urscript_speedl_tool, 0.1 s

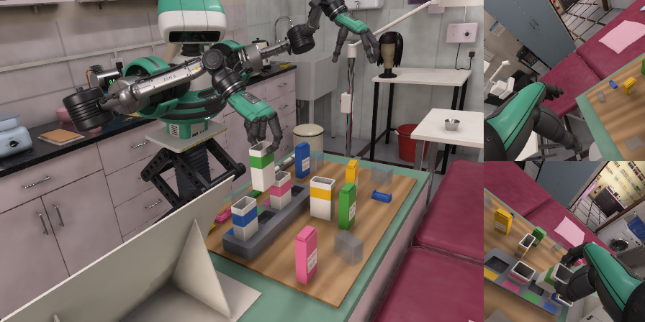R 24 311 781, 1 100 -1, 81 -2 -59, 29, tips 15 25 124, 24 69 125, 7 69 125, -10 43 55, -22 42 51. L 327 181 1115, 0 100 -1, -80 1 60, 96, tips 15 12 123, 21 -106 124, 4 -106 125, -13 -107 122, -28 -104 102. Base. Camera 546, -3 40 91, 100 9 0

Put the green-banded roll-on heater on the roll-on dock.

speedl(in_tool([-0.006, -0.005, 0.191, 0.00, 0.00, 0.00]), a=5) # right
rq_move(219) # right
set_thumb([0.000, 0.000, 0.000]) # right
set_index([0.000, 0.000, 0.000]) # right
set_middle([0.000, 0.000, 0.000]) # right
set_ring([0.000, 0.000, 0.000]) # right
set_little([0.000, 0.000, 0.000]) # right
speedl(in_tool([0.000, 0.000, 0.000, 0.00, 0.00, 0.00]), a=5) # left
rq_move(0) # left
set_thumb([0.000, 0.000, 0.000]) # left
set_index([0.000, 0.000, 0.000]) # left
set_middle([0.000, 0.000, 0.000]) # left
set_ring([0.000, 0.000, 0.000]) # left
set_little([0.000, 0.000, 0.000]) # left
set_base([0.000, 0.000, 0.00])
